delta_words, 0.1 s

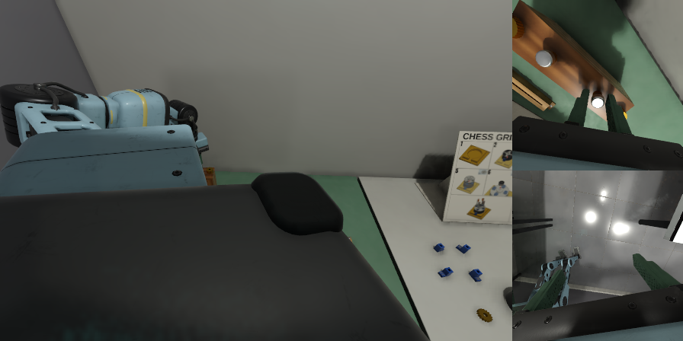R 456 188 -459, 0 100 0, 34 0 -94, 110. L -213 499 602, 1 100 1, 85 -2 53, 28. Base. Head 70 40. Camera 622, 0 64 76, 100 0 0

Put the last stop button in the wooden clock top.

R right 0 L right 0 open 15 B500500500
